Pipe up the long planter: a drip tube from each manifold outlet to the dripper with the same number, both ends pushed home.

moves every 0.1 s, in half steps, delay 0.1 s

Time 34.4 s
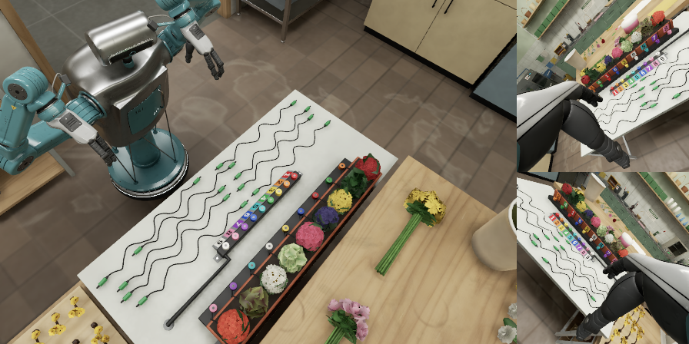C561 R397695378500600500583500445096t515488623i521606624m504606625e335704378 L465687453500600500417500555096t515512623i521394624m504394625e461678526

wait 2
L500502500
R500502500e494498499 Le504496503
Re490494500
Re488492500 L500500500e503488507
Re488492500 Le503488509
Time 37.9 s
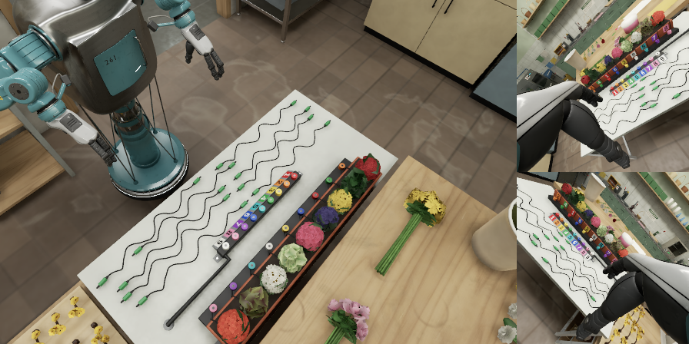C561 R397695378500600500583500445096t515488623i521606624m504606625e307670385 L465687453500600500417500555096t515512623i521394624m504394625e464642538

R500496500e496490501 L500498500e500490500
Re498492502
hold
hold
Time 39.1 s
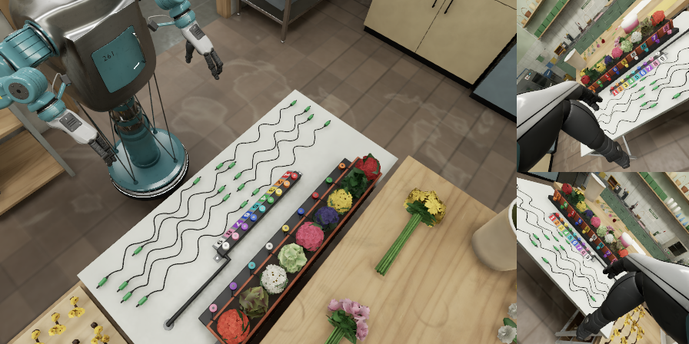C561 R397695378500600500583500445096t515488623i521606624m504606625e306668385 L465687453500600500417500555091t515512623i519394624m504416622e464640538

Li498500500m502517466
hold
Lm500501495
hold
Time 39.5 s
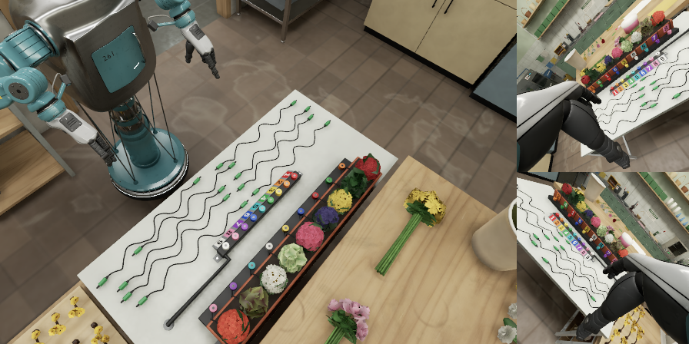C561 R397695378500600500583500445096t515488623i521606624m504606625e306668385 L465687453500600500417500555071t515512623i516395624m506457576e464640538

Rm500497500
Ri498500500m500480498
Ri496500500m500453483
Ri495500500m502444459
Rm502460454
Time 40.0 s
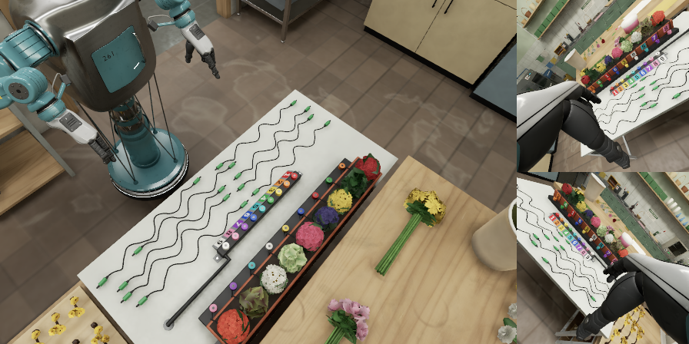C561 R397695378500600500583500445092t515488623i519606624m504584622e306668385 L465687453500600500417500555072t515512623i516395624m506457574e464640538

Ri498500500m502483466
hold
hold
hold
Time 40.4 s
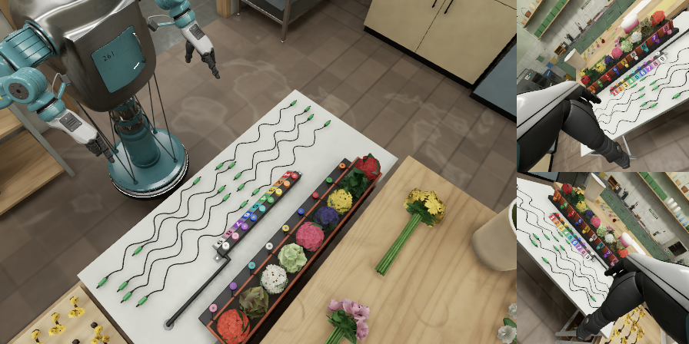C561 R397695378500600500583500445071t515488623i516605624m506544576e306668385 L465687453500600500417500555072t515512623i516395624m506457574e464640538

B504499499
B513495495
B525491491
B537487487
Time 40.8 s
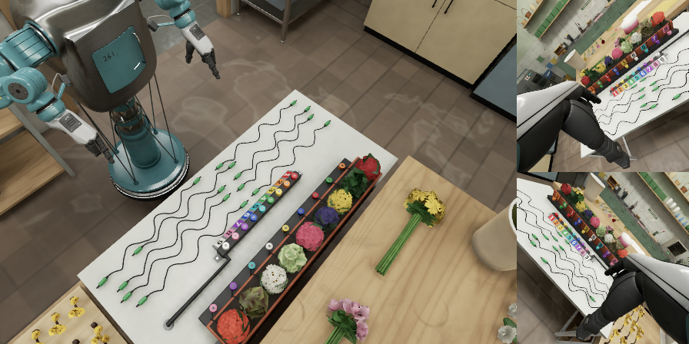C561 R397694376500600500583500444071t515488623i516605624m506543575e307668384 L466687452500600500417500556072t515512623i516395624m506457574e465640536

B546484484
B553482481
B557480480
B559479479
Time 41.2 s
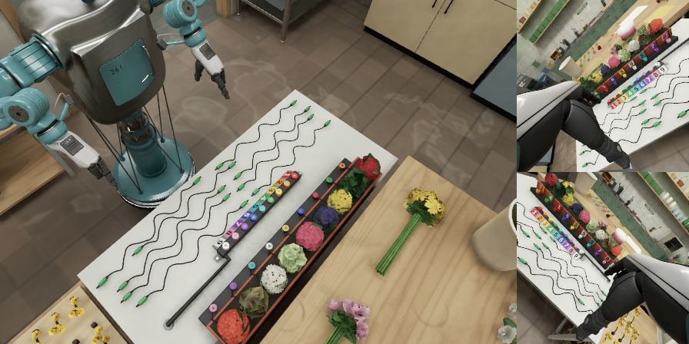C561 R403694358500600500580500440071t515488623i516605624m506543575e313668370 L475687430500600500420500560072t515512623i516395624m506457574e479640514

B558479480
B554480481
B548482482
B541486485
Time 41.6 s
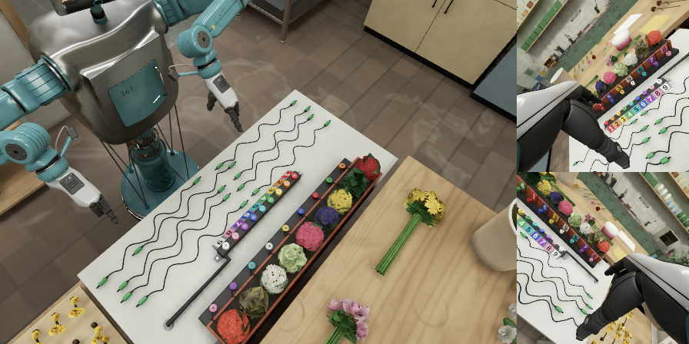C561 R409695333500600500576500436071t515488623i516605624m506543575e320668351 L486687400500600500424500564072t515512623i516395624m506457574e494640485

B531490489
B520493493
B508497497
hold
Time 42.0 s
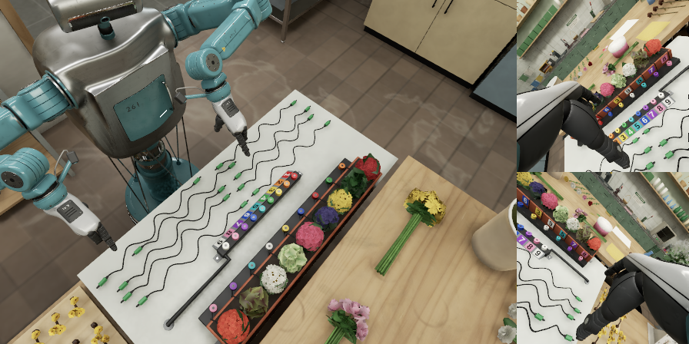C561 R412695318500600500574500433071t515488623i516605624m506543575e324668340 L491687383500600500426500567072t515512623i516394624m506457574e502640467

hold
hold
hold
hold
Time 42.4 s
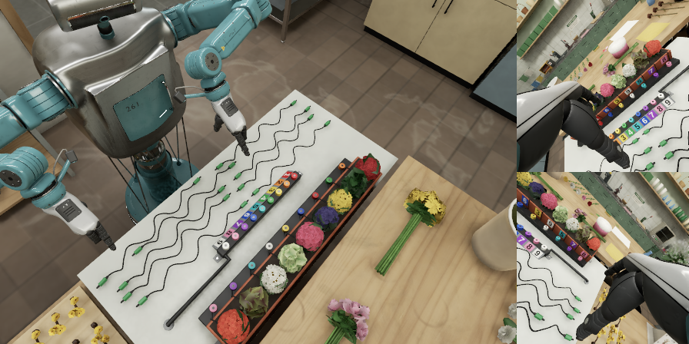C561 R412694319500600500574500433071t515488623i516605624m506543575e324668340 L490687383500600500426500567072t515512623i516394624m506457574e502640467

hold
hold
hold
R491522495500498500500t500502501i499498501 L489520504t500498501i500502501
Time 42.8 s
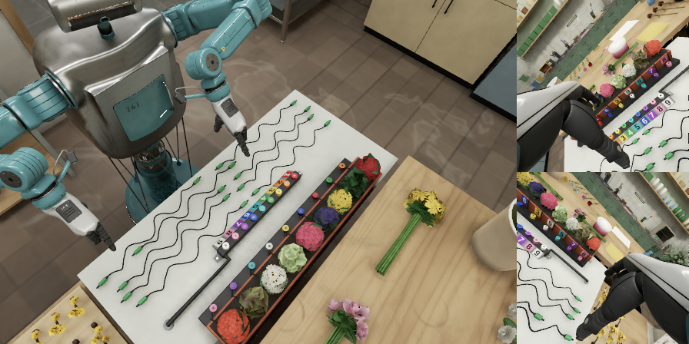C561 R412695319500600500574500433071t515488623i516605624m506543575e324668340 L490687383500600500426500567072t515512623i516394624m506457574e502640467

R482544487t500507501i499493501 L476544510500498500500t500493501i499507501
R472568482498496502500t500512501i500488501 L463566515502496498500t500488501i500511501
R467584477498494502500t500513501i500489500 L457580518502494498500t500487501i500512501
R464594474498494502500t500510501i500493499 L452590521502494498500t500489501i500513493e498522471
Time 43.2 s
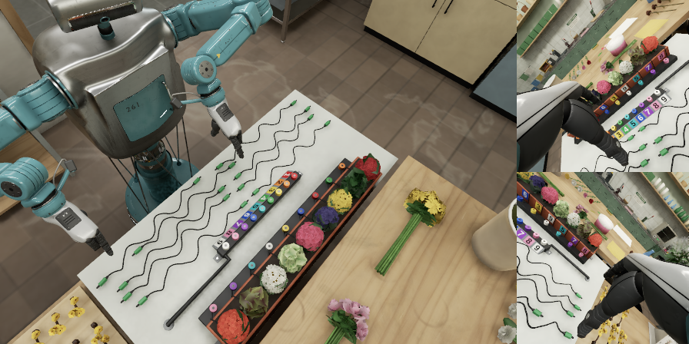C561 R408703316499600499575500434062t515493624i515597626m506543575e320672342 L486695385501600501425500566063t515507624i515402625m506457574e503642465

R462596474498494502500i500492490 L450592523i500513487e493520467
R462598474498494502500t500501498i501488483 L448592522502496498500t500499497i501512483
R462598474498494502500t500505493i501489483 L448592522502494500500t500496493i501510488
R462598474498494502500t500509486i501491490 L450592521502494500500t500491486i501510494
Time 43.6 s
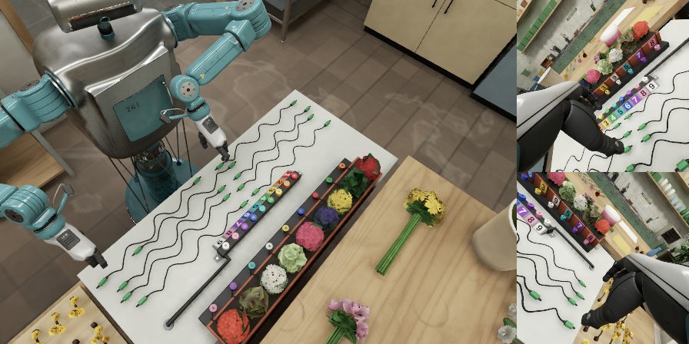C561 R400723311498600498578500438044t515503625i515582617m506543575e312679347 L476715390502600502423500564043t515496625i516420613m506457574e502647458

R464596474498494502500t500511483i501490497 L450592521502496498500t500489484i501510499
R469592479t500510487i501489500 L452592521502496498500t501489487i501505500e474546443
R476588484498498500500t501511493i501495500e498502502 L454592521502496498500t501490493i501505500e472550447
R483582489498498500500t501510498i500496500e509502491 L461588516502496500500t501491498e475556454
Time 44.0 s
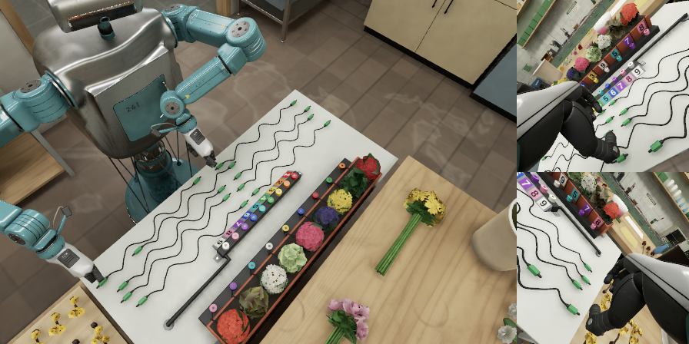C561 R393744305497600497581500441026t516516609i517570608m506543575e309681350 L465735394502600503420500561025t516484609i517431608m506457574e498657447

R489576492i500499500 L470586514500496500500i500502499e485574465
R495566495500498500500t500503499i501493498m500500498 L478582509t500492498i501509496m500500498e490586476
R498554498t500496500i500499500m500501500 L485576506t500500499i500501500m500499500e496588489
R498530500t501501500 L491566505t501498500m500500501e500580500
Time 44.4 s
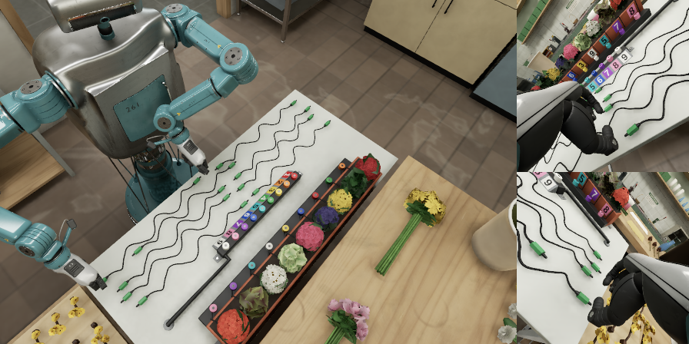C561 R390761304497600496581500442014t517525607i517566607m506543574e312681347 L458753397503600504419500558013t517474606i518435606m506457574e494672439

Rt501503500m500500501 L495554503500500500500t500499500i500501501m500500501e503568507
R500500500 L500530502t501489496i502511495m500500498e503540507
Rt500505498i501494498m500500499 Lt500499500i500499500m500499500
Rt501512495i503487494m500500497 Li499495502m500500501
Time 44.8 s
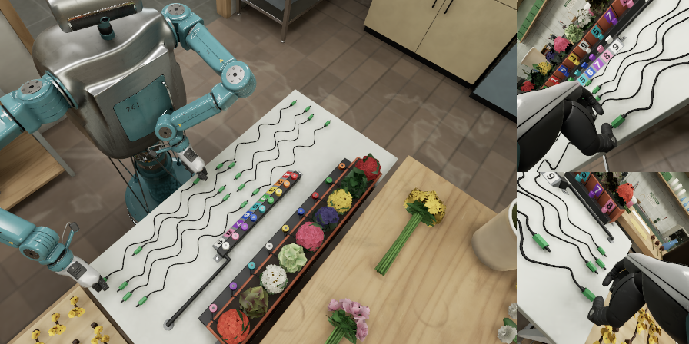C561 R390765304497600496582500442013t517527606i517566608m506543574e314681346 L457764398503600504419500558008t517470605i518439606m506457573e494686439

Rt500501500i500501500m500501500 L500500500
R500502500m500500501 L500502498
R504512503 L499514494
R507526507500500502500 L496526489
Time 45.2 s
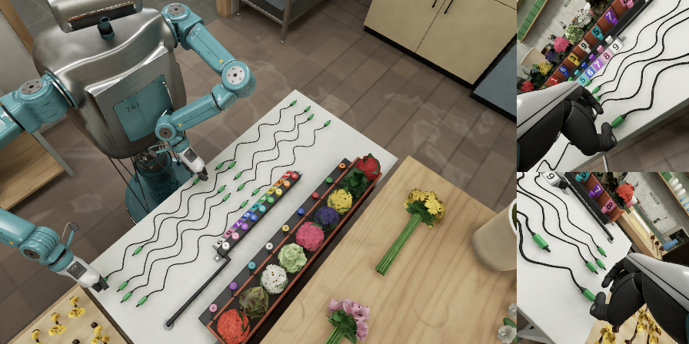C561 R390765303497600496582500442007t518531605i518563606m506544573e314681346 L457765398503600504419500558011t517471606i518434608m506457574e494686439

R509534507 L494534487e488536496
R507536507 L494536487500500500500e491546503
R503532505 L497530493e493538505
R502522502 L500522498
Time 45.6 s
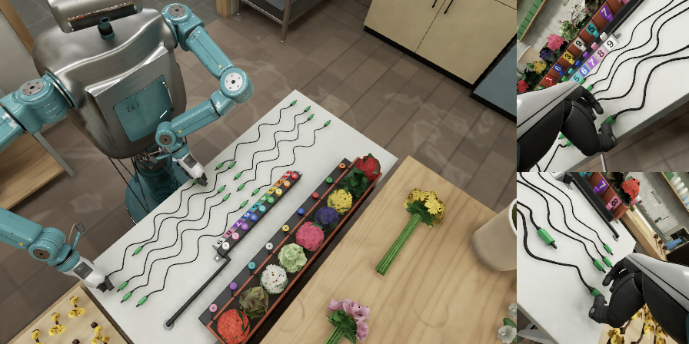C561 R391771305496600496582501442011t518529606i518566607m506544574e318682343 L456771395503600504419500558011t517472606i518434608m506457574e492693439

R500510500 L500512500500500500500
hold
R500500500
hold
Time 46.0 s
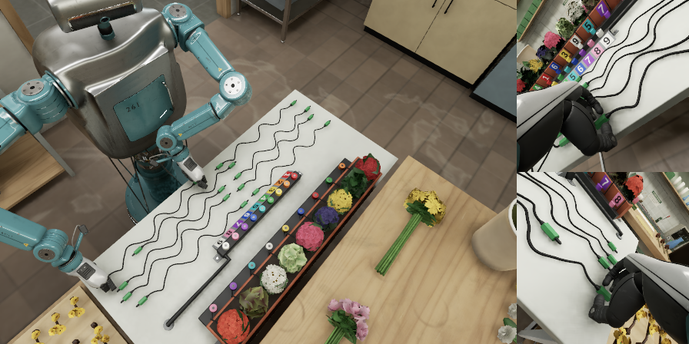C561 R391774305496600496581500442011t518529606i518566607m506544574e320682342 L456774395503600505419500558011t517472606i518434608m506457574e492696439

hold
R500502500 L500502500
R500506500 L500506500e501514506
Le503516509
hold
Ri500500501
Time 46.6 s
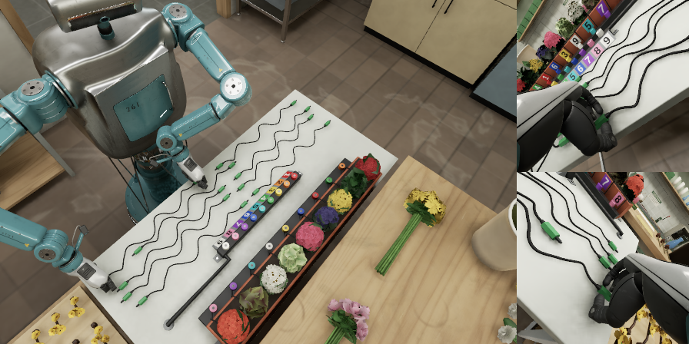C561 R391775305496600496582500442011t518529606i518566607m506544574e320682341 L456775395503600504419500558011t517472606i518434607m506457574e492697440

hold
Rt500502501i500498501 Lt500498500i500502500
Rt500504501i500496501 Lt500495500i500504500
Rt500504500i500495500
Rt500503500i500495500 Li500504501
Rt500502500i501495500 Li500504501
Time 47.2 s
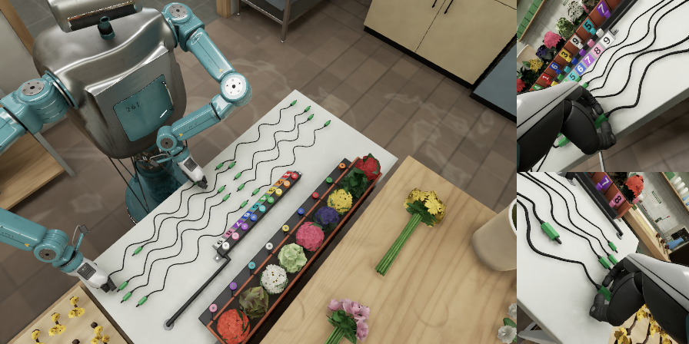C561 R392775305497600496582500442006t518532607i518562608m506543574e320682341 L456775395503600504419500558006t517468606i518437607m506457574e492698440

Rt500502500i500498500 Lt500499500i500504501
Rt501503498i501495498m500500499 Lt500502500i500500501
Rt501509494i502490494m500500497 Lt501496497i501505497m500500498
Rt502514491i503486491 Lt501489494i502510494m500500497
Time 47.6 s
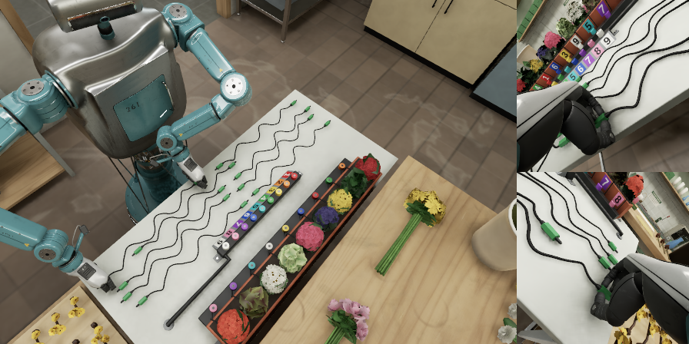C561 R392775305497600496582500442003t518533607i518560608m506543574e320682341 L456774395503600504419500558004t517467606i518440608m506457574e492697440

Rm500500497 Lt502485492i503514491m500500497
Rt502515492i503486493m500500497 Li503513493m500500497
Rm500500497 Lt502486493i503514493m500500497
R500498498m500500497 L500500500m500500497
